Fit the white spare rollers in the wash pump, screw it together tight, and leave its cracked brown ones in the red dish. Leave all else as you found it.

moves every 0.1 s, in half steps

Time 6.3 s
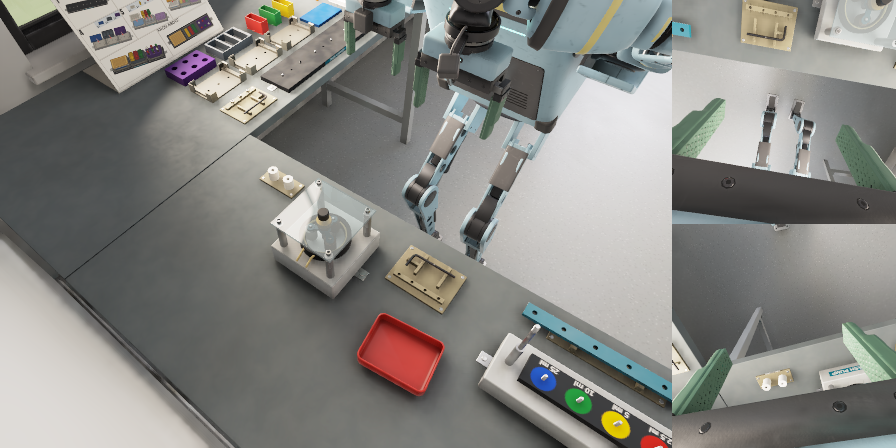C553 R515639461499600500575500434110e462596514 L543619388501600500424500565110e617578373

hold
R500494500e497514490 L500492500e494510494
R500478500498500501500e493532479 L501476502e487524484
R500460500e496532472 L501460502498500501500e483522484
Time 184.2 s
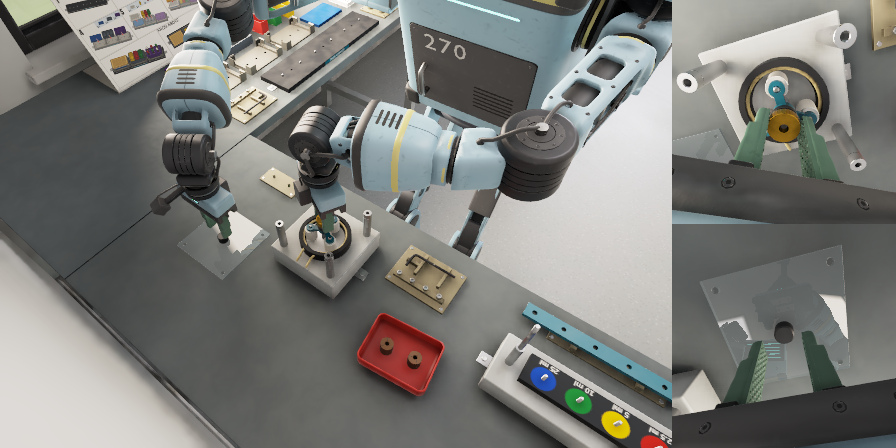C553 R432689390499600500421499561036e445607461 L490673380500600500530500405029e564611361

L500500500500546500500
L500500500500512500500
hold
hold
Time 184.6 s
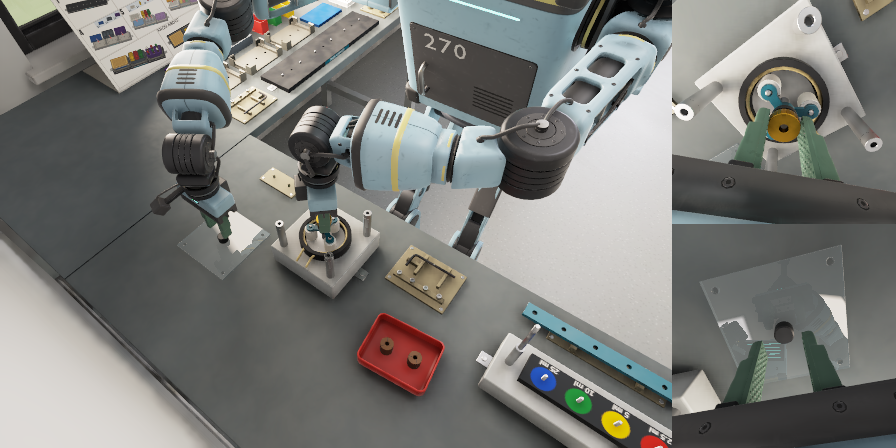C553 R432689390499600500421499561036e445607461 L490673380500600500510500400029e564610361

L500500500500500500510
L500500500500500500509
hold
hold
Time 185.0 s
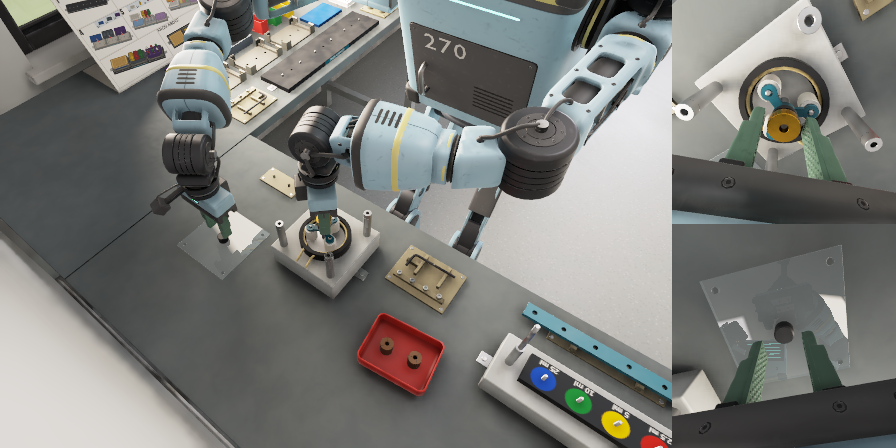C553 R432689390499600500421499561036e445607461 L490673380500600500510500400038e564610361

L500500500500478500500
L500500500500434500500
L500500500500400500500
L500500500500390500500e500502500
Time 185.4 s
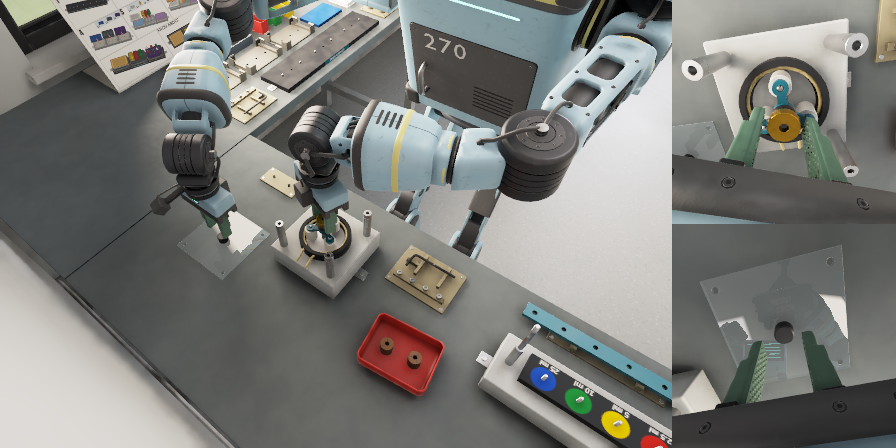C553 R432689390499600500421499561036e445607461 L490673380500600500560500420038e564611361

L500500500500388500500
L500500500500388500500
L500502500500388500500
L500500500500386500500e500502500
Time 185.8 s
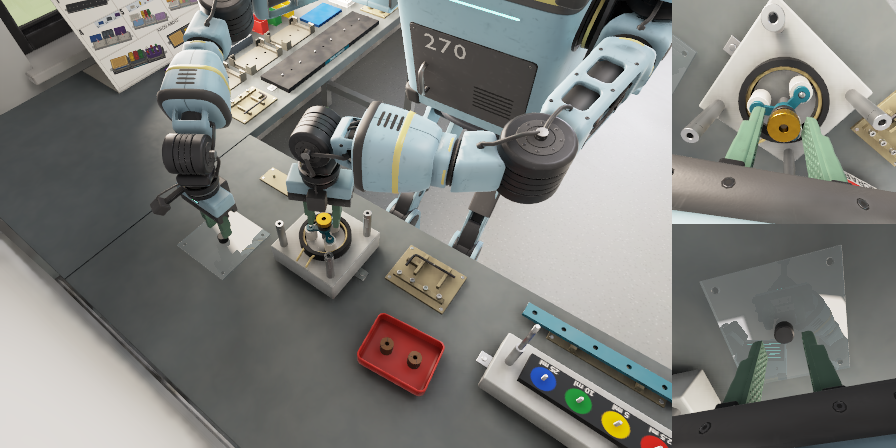C553 R432689390499600500421499561036e445607461 L490673380500600500600500493038e565613361

L500500500500386500500
L500500500500388500500
L500500500500388500500e500506500
L500500500500388500500
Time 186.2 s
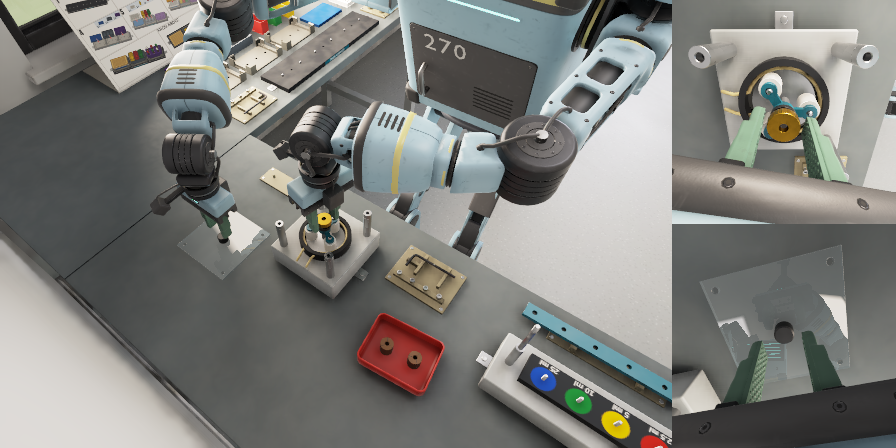C553 R432689390499600500421499561036e445607461 L490673380500600500570500571038e565614361

L500500500500388500500
L500500500502388499500e499506503
L500500500502386499500
L500500500500388500500
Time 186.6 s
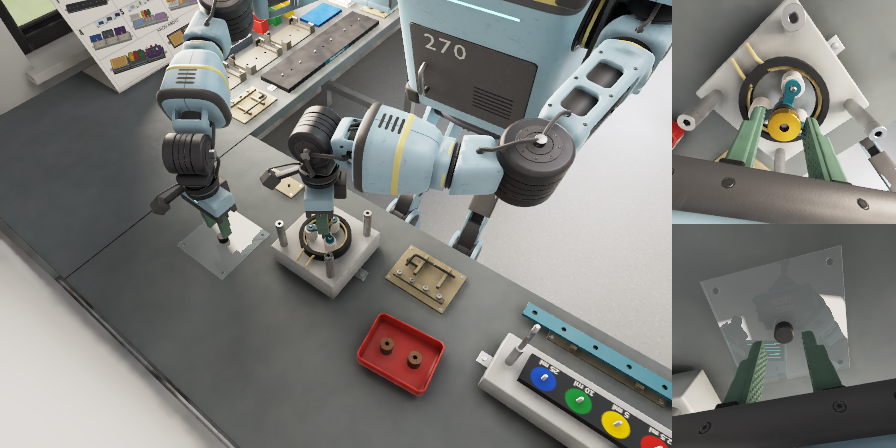C553 R432689390498600500421499561036e445607461 L490673380500600500492500600038e565615361

L500502500500388500500e501508502
L500500500500388500500
L500498500500388500500
L500500500500386500500
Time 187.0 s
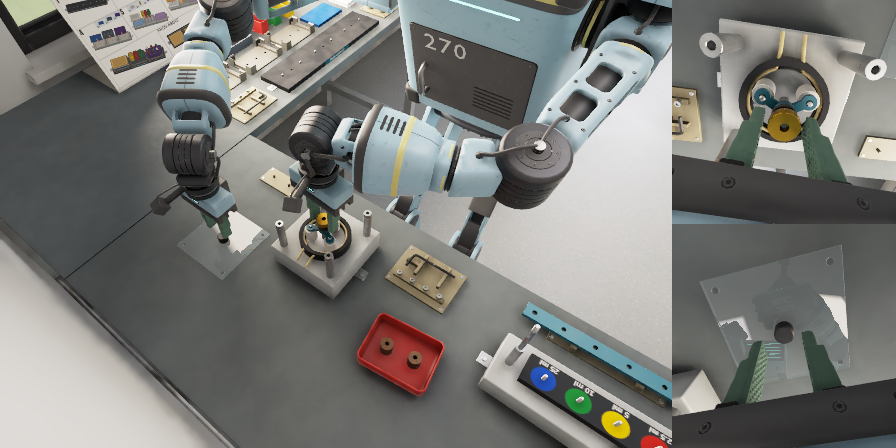C553 R432689390499600500421499561036e445607461 L490673380500600500420500559038e565618362

L500500500500384500500e501508502
L500500500500384500500
L500500500500382500500
L501502502500380500500e500514504
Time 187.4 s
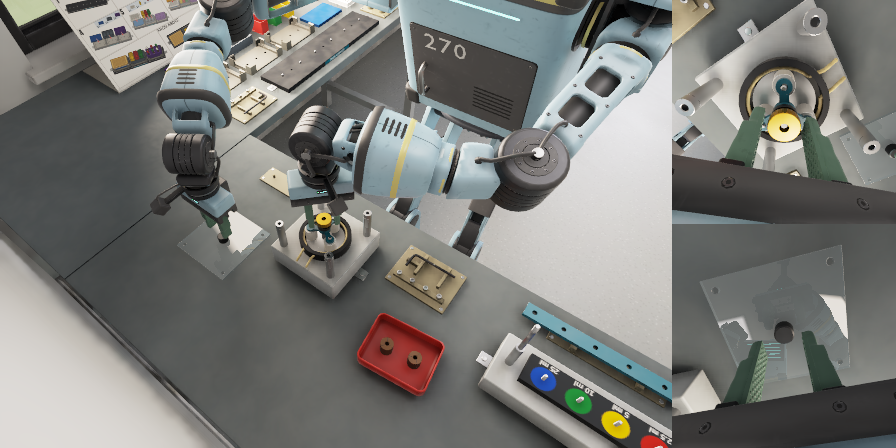C553 R432689390499600500421499561036e445607461 L490673380500600500403500475038e565621362

L500502500500382500500
L500500500500408500462
L500500500500456500500
hold
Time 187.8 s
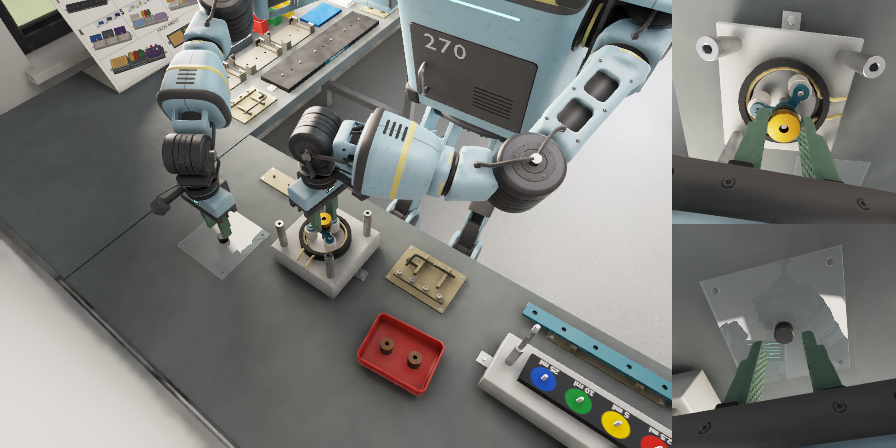C553 R432689390499600500421499561036e445607461 L490673380500600500430500429029e565623363

hold
L500500500500528500500
L500500500500576500500e499484494
L500500500500608500500
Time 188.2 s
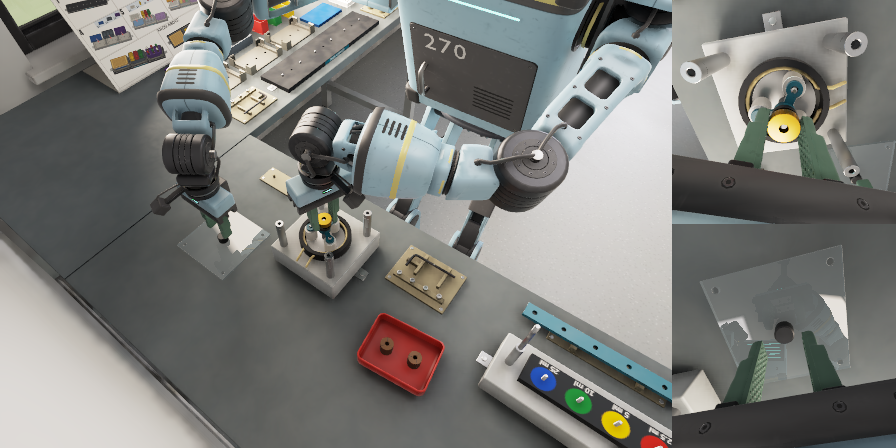C553 R432689390499600500421499561036e445607461 L490673380500600500408500460029e565622363

L500500500500616500500
L500500500500618500500
L500500500500618500500e500484496
L500500500500616500500
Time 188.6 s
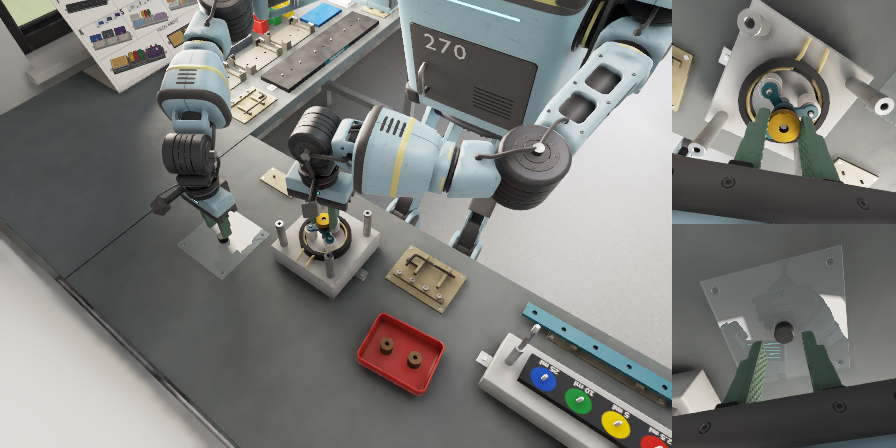C553 R432689390499600500421499561036e445607461 L490673380500600500411500546029e565619362

L500500500500616500500
L500500500500614500500e500486496
L500498500500612500500
L500500500500612500500
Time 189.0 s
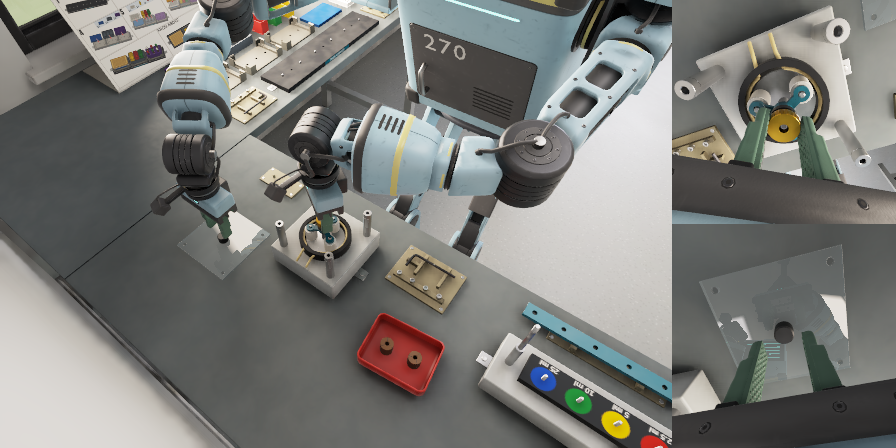C553 R432689390499600500421499561036e445607461 L490673380500600500477500597029e565616361

L500500500500612500500
L500500500500614500500e501488497
L500500500500614500500
L500500500500612500500
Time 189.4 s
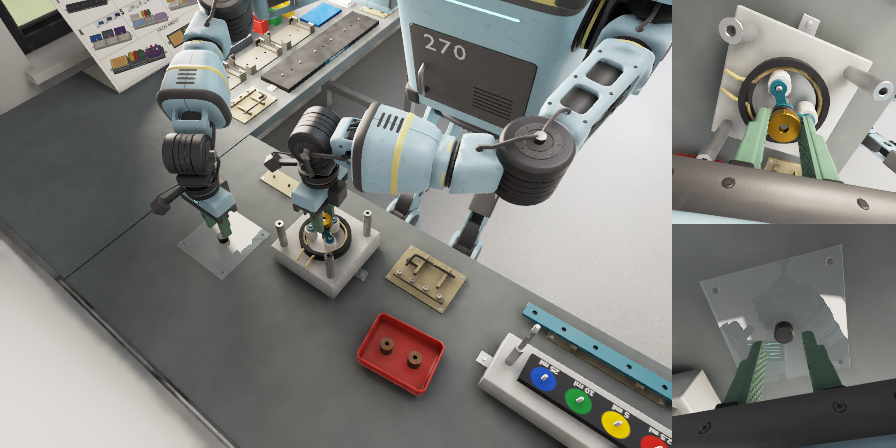C553 R432689390499600500421499561036e445607461 L490674380500600500559500581029e564614361

L500500500500612500500
L500500500500614500500e499488498
L500500500500612500500
L500500500500612500500
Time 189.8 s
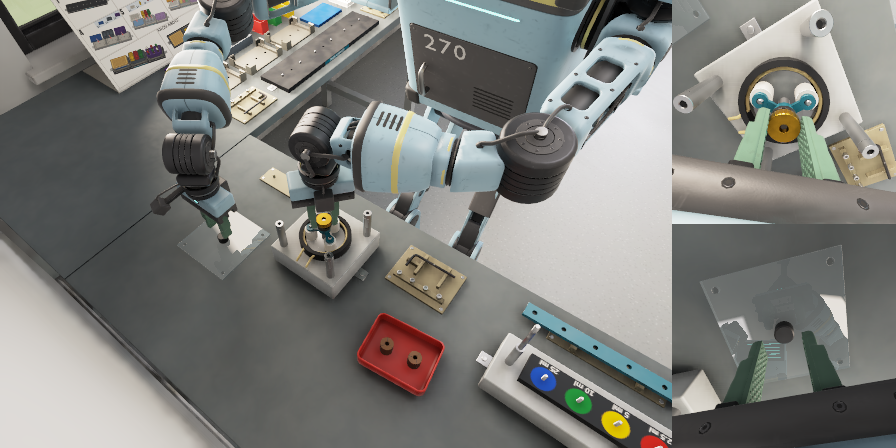C553 R432689390499600500421499561036e445607461 L490674380500600500600500508029e564613361

L500498500500612500500
L500498500500612500500e500490500
L500498500500612500500
L500498500500614500500
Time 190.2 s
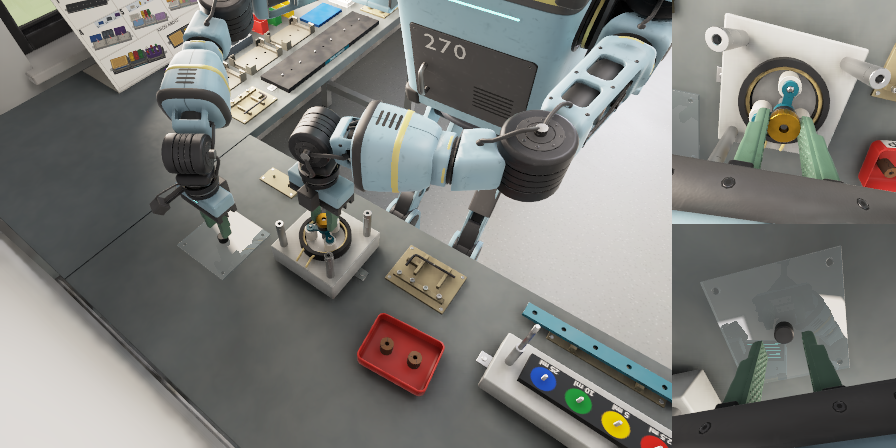C553 R432689390498600500421499561036e445607461 L490674380500600500572500430029e564612361

L500498500500614500500e500492500
L500498500500612500500
L500498500500582500500
L500498500500536500500
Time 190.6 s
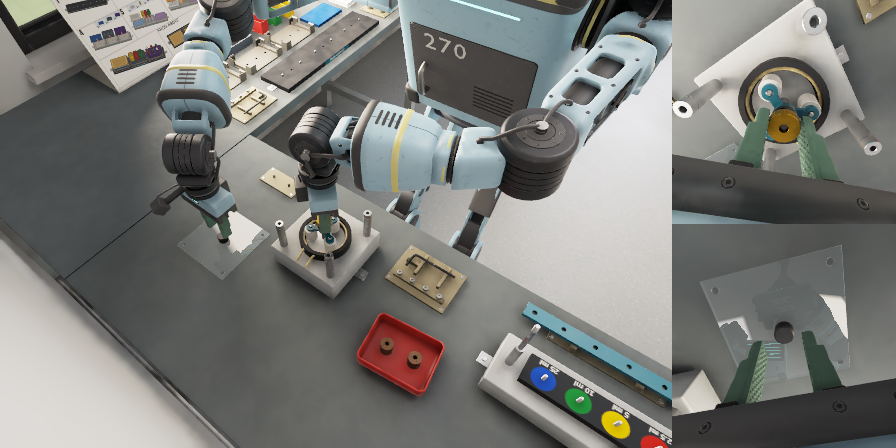C553 R432689390499600500421499561036e445607461 L490674380500600500511500401029e564611361

hold
hold
L500498500500500500500
L500498500500500500510
L500498500500500500509
